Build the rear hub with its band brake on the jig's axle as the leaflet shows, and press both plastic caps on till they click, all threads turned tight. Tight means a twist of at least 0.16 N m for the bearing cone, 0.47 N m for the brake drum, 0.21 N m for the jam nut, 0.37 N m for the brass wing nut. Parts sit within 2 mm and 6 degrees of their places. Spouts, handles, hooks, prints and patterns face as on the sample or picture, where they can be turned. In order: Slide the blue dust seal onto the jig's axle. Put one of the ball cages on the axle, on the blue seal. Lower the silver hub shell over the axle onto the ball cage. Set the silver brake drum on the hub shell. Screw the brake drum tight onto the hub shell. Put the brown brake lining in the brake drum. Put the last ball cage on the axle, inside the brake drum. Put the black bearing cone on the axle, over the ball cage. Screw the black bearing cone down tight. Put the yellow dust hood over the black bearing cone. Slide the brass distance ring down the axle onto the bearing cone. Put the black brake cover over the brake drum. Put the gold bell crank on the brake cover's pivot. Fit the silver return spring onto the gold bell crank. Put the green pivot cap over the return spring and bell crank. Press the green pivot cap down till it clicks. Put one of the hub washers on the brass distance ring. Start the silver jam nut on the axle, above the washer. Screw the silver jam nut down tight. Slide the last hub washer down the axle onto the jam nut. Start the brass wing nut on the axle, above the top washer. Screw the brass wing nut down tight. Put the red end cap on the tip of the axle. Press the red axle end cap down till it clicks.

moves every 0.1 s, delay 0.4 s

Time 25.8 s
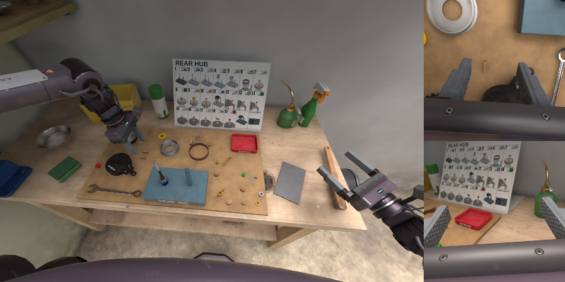C551 R590606317455500589589500545110e617565187 L429629351520598498494499400055e388538286

L469502532499490507500
L478501522500494505500
L487500513
L494499505
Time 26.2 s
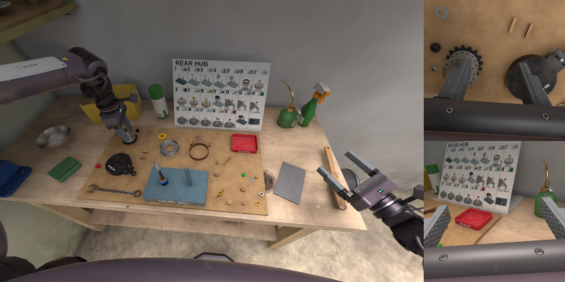C551 R590606317455500589589500545110e617565187 L413630368504600500518499402055e400538297

hold
hold
hold
hold
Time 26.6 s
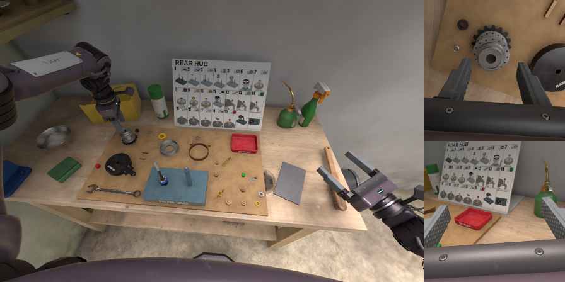C551 R590606317455500589589500545110e617565186 L406630375500600500524500403055e407541302

hold
L500500498
L500501498
hold
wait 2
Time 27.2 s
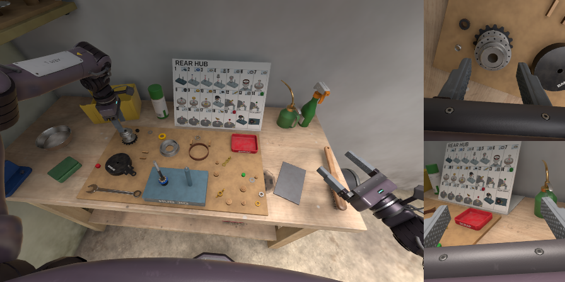C551 R590606317455500589589500545110e617565187 L406630375500600500523500403055e407541303

L499505499
L498512500
L498517500
L499518500
L500514499
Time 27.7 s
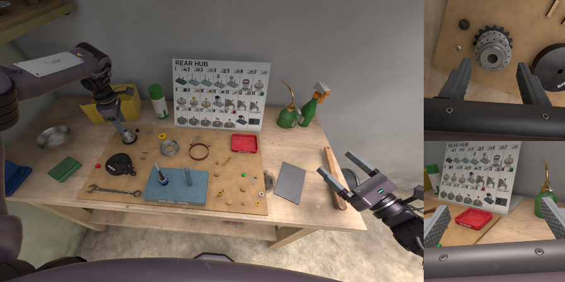C551 R590606317455500589589500545110e617565187 L406631375500600500523500403055e407541303

L501509498
L500504498
hold
hold
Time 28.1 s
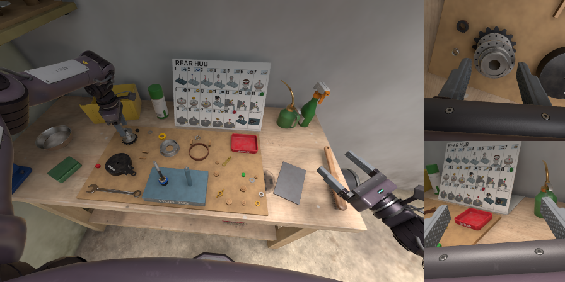C551 R590606317455500589589500545110e617565187 L405638376500600500524500403055e409546304

L500500499500500500481
hold
hold
hold
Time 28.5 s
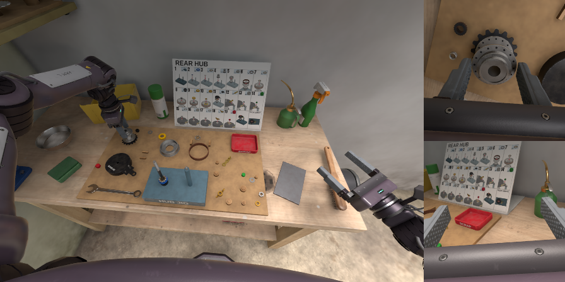C551 R590606317455500589589500545110e617565187 L405640376500600500523500403055e409546304

hold
hold
hold
L499499498500500500493
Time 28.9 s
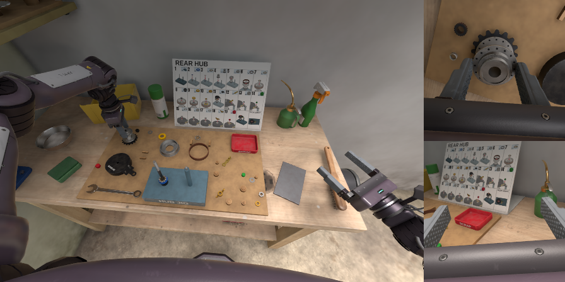C551 R590606317455500589589500545110e617565187 L406640376500600500523500403042e409546304

L499499498500500500504
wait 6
L500493498
L500486498
L503473496
L508461491
L514456484
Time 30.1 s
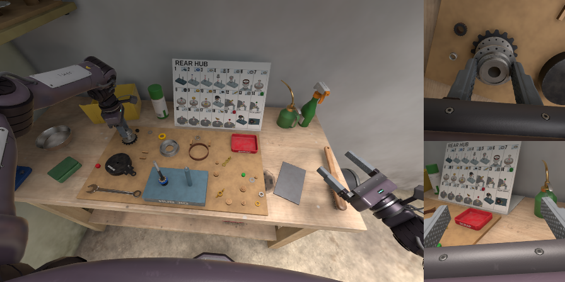C551 R590606317455500589589500545110e617565186 L405640375500600500524500403042e408546304

L519458477
L523463472
L526468470e485483482
L529472468e489481483
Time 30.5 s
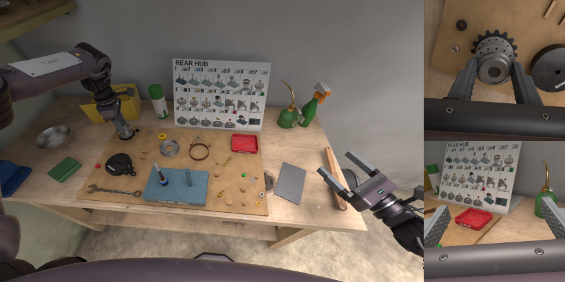C551 R590606316455500589589500545110e617565186 L409626372500600500523500403042e404537299

L530474467e491481483
L531476465e494481484
L531478464e496482486
L531478465e498482487
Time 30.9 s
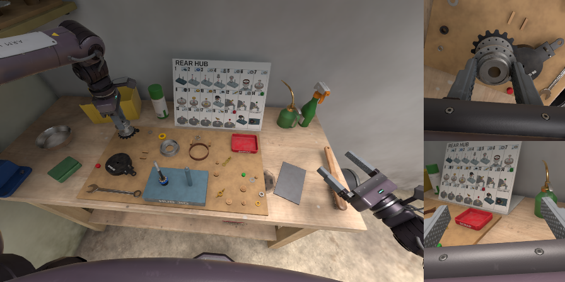C551 R590606317455500589589500545110e617565186 L420612360500600500523500403042e396529291

L530478465e500482488
L531479465e503480488
L531479465e505480489
L531479464e506480489
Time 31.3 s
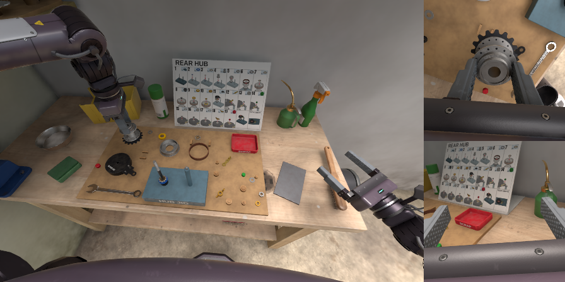C551 R590606317455500589589500545110e617565187 L433603345500600500523500403042e393521284

L531481465e507480490
L529485468e507485494
L524490472e505492498
L516497481e503496500
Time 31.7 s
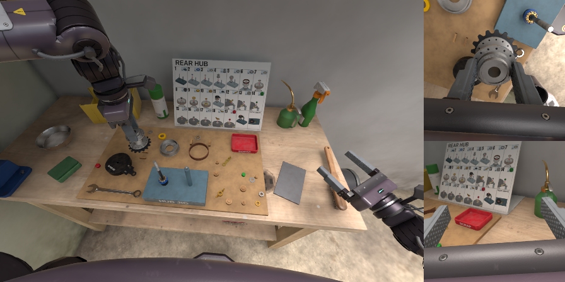C551 R590606317455500589589500545110e617565187 L446594330500600500524500403042e394513278

L509502490500500499500e502499502
L504502495e501500502
Le501500501
hold
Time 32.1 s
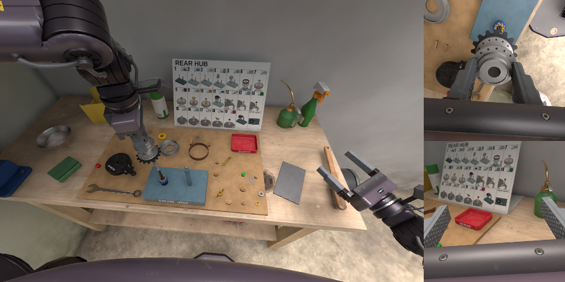C551 R590606317455500589589500545110e617565187 L456591319500600500523500403042e396509277

hold
hold
hold
L499501500
L499504500
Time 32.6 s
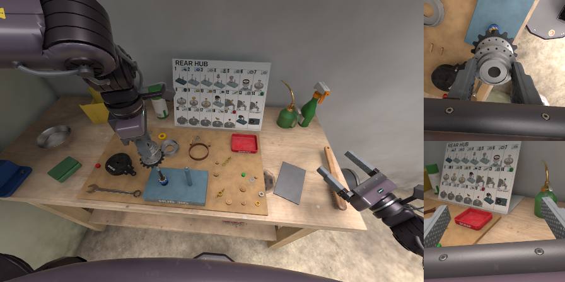C551 R590606317455500589589500545110e617565187 L458592318500600500524500403042e396509277

L499505499
L499504499
L499504499
L499504499
L499505498
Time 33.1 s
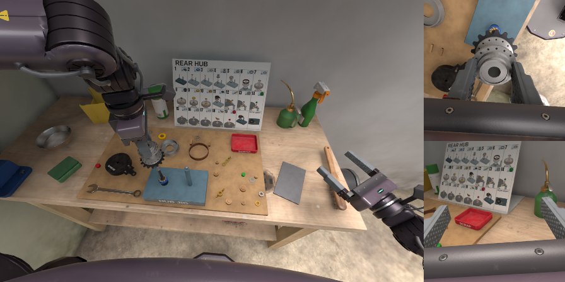C551 R590606317455500589589500545110e617565187 L457593318500600500524500403042e396510277

L499506498
L499511499
L499518499
L499525499
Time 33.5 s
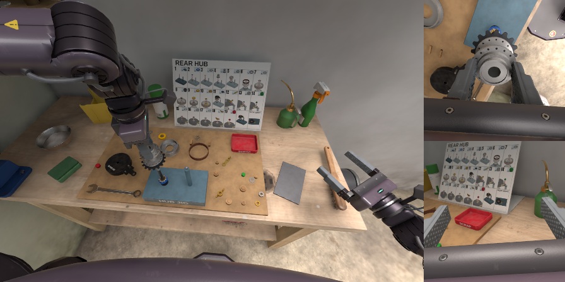C551 R590606317455500589589500545110e617565187 L457596318500600500524500403042e396511278

L499528499e504508511
L499530498e505508511
L500528498e502515513
L500522498e499519512
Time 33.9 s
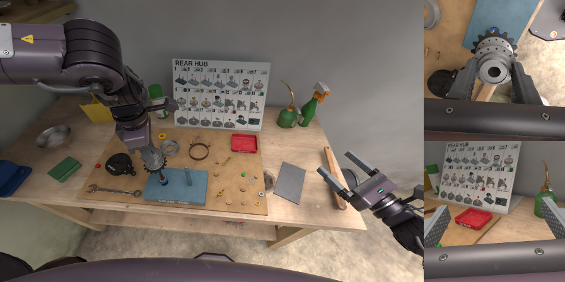C551 R590606317455500589589500545110e617565187 L457603318500600500524500403042e396514281

L499516499
L499510499
L499505499
L499503499
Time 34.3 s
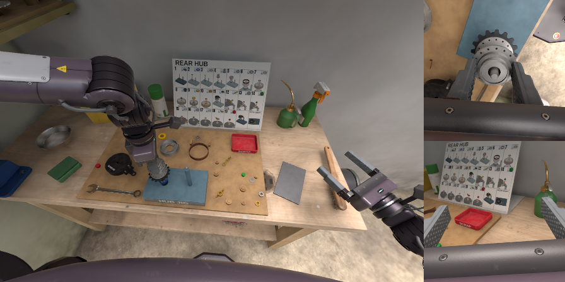C551 R590606317455500589589500545110e617565187 L458617318500600500524500403042e396520286

L499504499
L500504499
L499503500e499507503
L499501499
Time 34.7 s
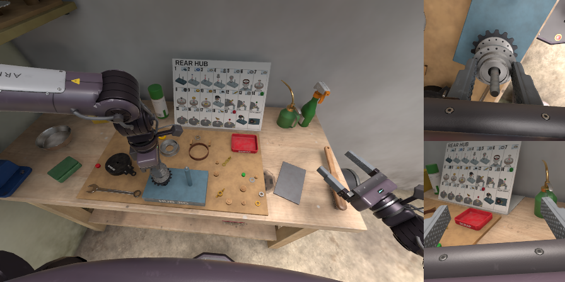C551 R590606317455500589589500545110e617565187 L457622318500600500524500403042e396522288

hold
hold
hold
L499500498500500500510
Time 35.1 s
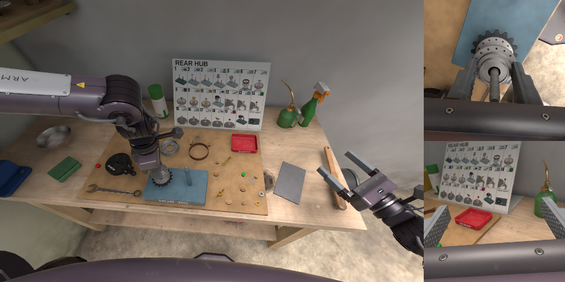C551 R590606317455500589589500545110e617565187 L457624318500600500524500403042e396524289

hold
hold
hold
L499500499
hold
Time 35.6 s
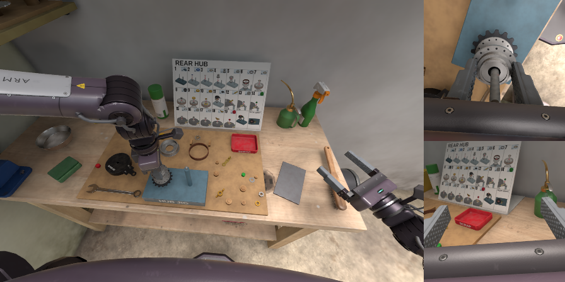C551 R590606317455500589589500545110e617565187 L457624318500600500524500403042e396525289

hold
hold
hold
hold
L499499499
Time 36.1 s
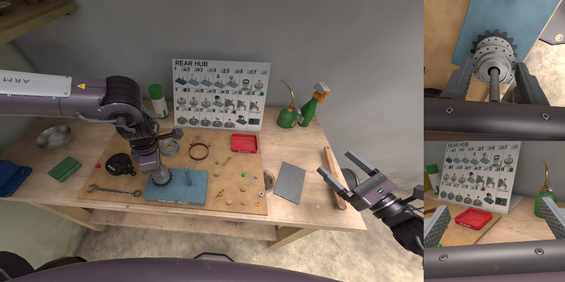C551 R590606317455500589589500545110e617565187 L457624318500600500524500403052e396525289

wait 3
L499493499
L499486499
L499479499
L499474499
L499470499
L499470501500499500540
L498473512500493500540
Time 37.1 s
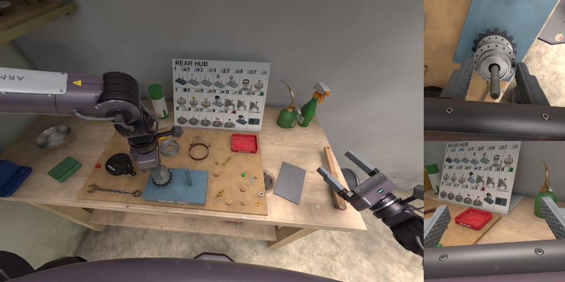C551 R590606317455500589589500545110e617565187 L457620318500600500524500403052e395523287

L497479524499486500540
L497491530499477500539e513495509
L497504532500469500500e513500513
L496514530501466500500e511507515
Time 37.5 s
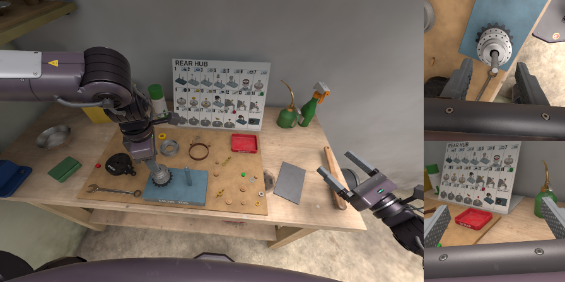C551 R590606317455500589589500545110e617565187 L457608319500600500525500403052e394519284

L496519528501466500500e510511516
L496522525500466500500e511513517
L496523524500466500500
L497525523501466500500
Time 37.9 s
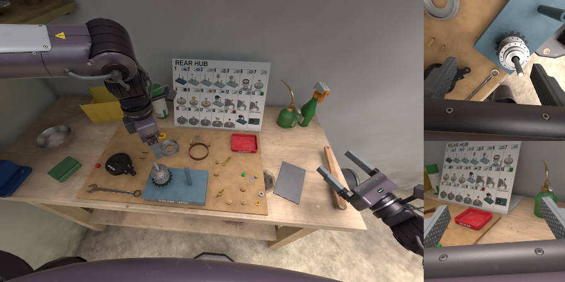C551 R590606317455500589589500545110e617565187 L456606333500600500560500420093e399519289

L497525522501466500500
L497526521501466500500
L497526521501466500500
L497527521500466500500
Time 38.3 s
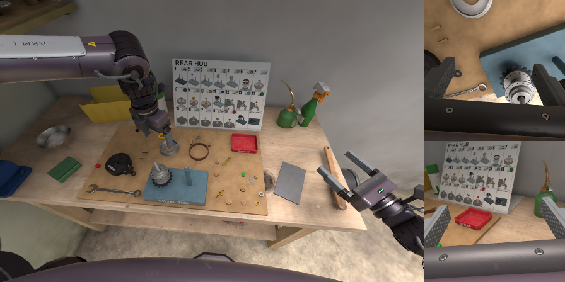C551 R590606317455500589589500545110e617565187 L455616344500600499592499461093e404525296

L497527520500467500500
L497528518501470500500e516519513
L497528517501475500500
L498523511501485500500
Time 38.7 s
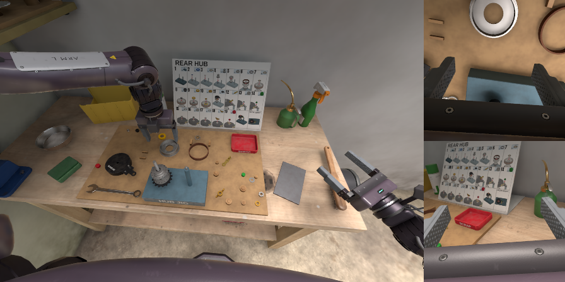C551 R590606317455500589589500545110e617565187 L454628354500600500599500512093e409534302

L499515505500494500500
L499507501
L499501499501500500500
hold
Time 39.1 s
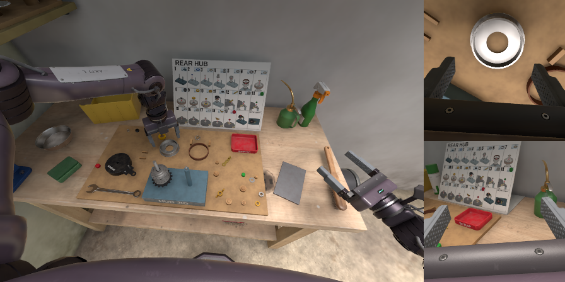C551 R590606317455500589589500545110e617565187 L453640362500600500586500552093e414542306

hold
L499506500
L499513500
L498519499
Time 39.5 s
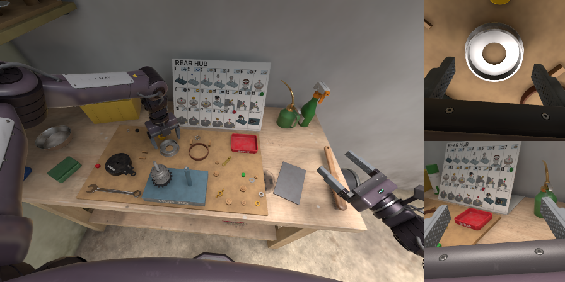C551 R590606317455500589589500545110e617565187 L453643363500600500584500554093e414543307

L498520499
L499515499
L499509499
L499504499
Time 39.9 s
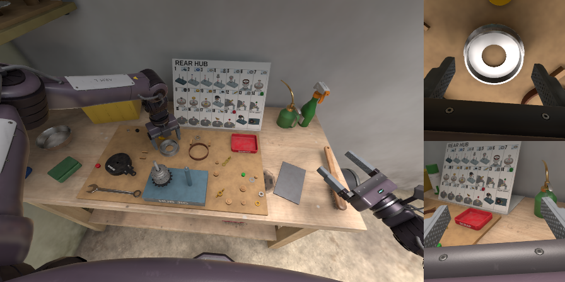C551 R590606317455500589589500545110e617565187 L453647363500600500584500554093e415546308

L499501499
L499500499
L499500499500500500482
hold
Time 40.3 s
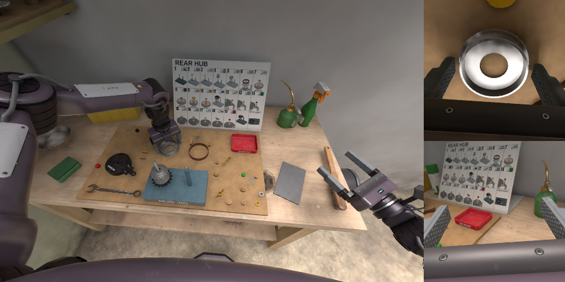C551 R590606317455500589589500545110e617565187 L453653363500600500584500554093e416549308

hold
hold
hold
hold
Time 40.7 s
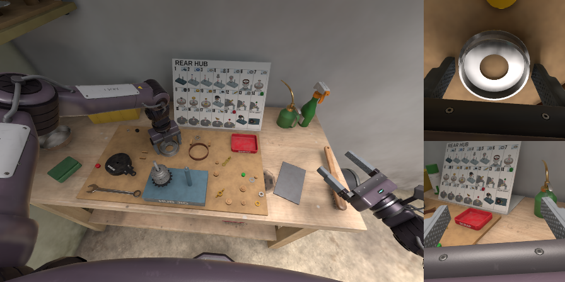C551 R590606317455500589589500545110e617565187 L453653363500600500584500554093e416549308

hold
L499499499500500499494
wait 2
R493500499500500500494 L499494498
R485502499 L499486497500499500500
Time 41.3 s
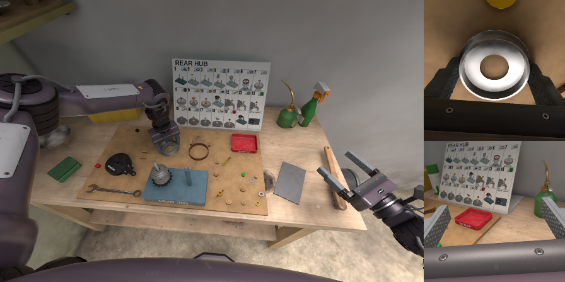C551 R590606317455500589589500545110e617565187 L453653363500600500584500554080e416549308

R473504499e514489517 L500475492500492500500
R463506499500500499500e530470546 L501467485500484500500
R454509499500501500494e536469570 L501465483500476500500
R449510499 L501467482500469500500
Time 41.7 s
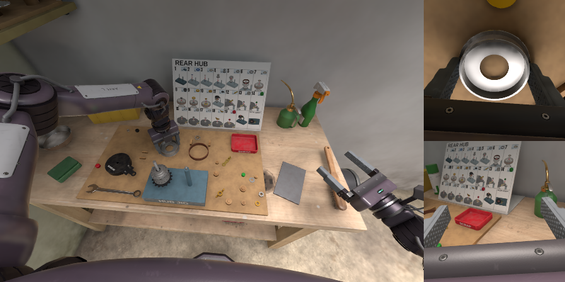C551 R588606317455500589589500545110e617565187 L453652363500600500584500554079e415547307

R449509500500500502494 L501469482499466500500e490486492
R448509500499500503500 L501468481499465500500e492479491
R448509499498500505494e497527569 L501468480500465500500e493476490
R447508498497500507500e490537554 L501469479500465500500e494474489
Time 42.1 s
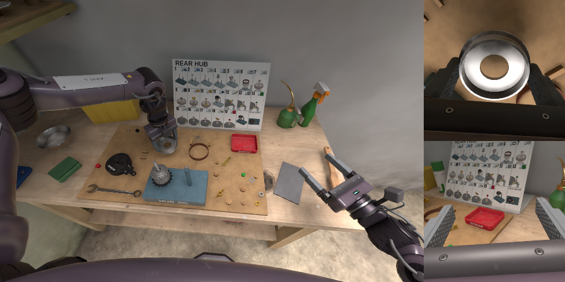C551 R571610317455500590590500545098e630555213 L454638358500600500565500576079e408542304

R447509498496500508494e484544542 L501470479499465500500e496476490
R447509498496500507500e480547532 L501470479499465500500e496478489
R448510499497500506494e475550523 L501470478500465500500e496478487
R448510499498500505500e470548521 L501471478500465500500e496478486
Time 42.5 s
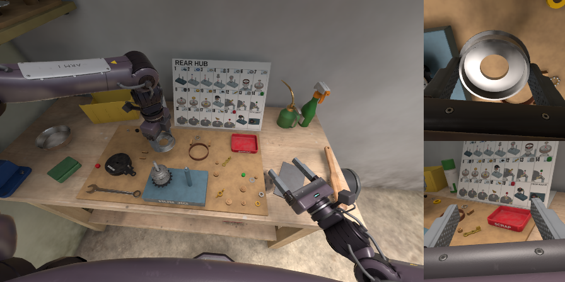C551 R549614317455500590589507544086e629565241 L454624349500600501518499598079e404532298

R448509497499500502496e466546518 L502472476500465500500e496479486
R448509495e464544512 L502474475499465500500e497480484
R449508492500500500500e461542508 L502477472499465500500e495485484
R449507490e459540500 L503482469500465500500e494487484
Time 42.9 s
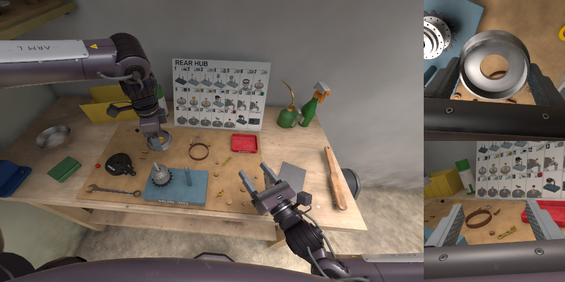C551 R526619317456500590588518543074e619587253 L455612340500600500466499594079e401522292

R450506487e458536496 L504493467500470500500e492493486
R451505483e457533491 L503504467499476499500e491502491
R451504481e456531485 L503510477499485499500
R452504481 L502511489500493500500
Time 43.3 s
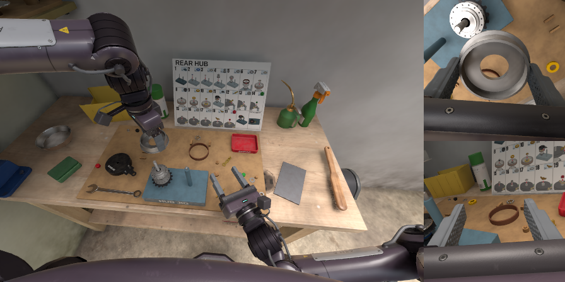C551 R503623315456500590588520543070e602606256 L456601329500600500423500564079e398514284

R453503487501500499500 L501507496
R454502497502499496500
R461501513504499490500
R470500526507500485500
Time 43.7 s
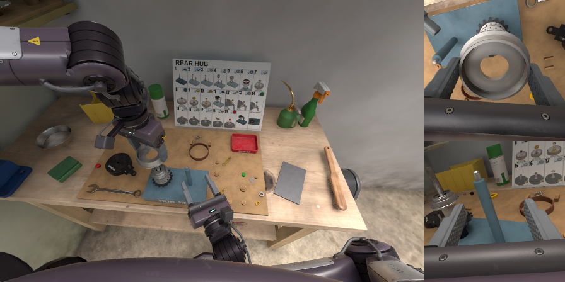C551 R482625309456500590588520543070e582620251 L457603318500600500407501537079e395516282

R479499527506500489500e479494523
R486499521e486493521
R491499513500499499500
R495499508
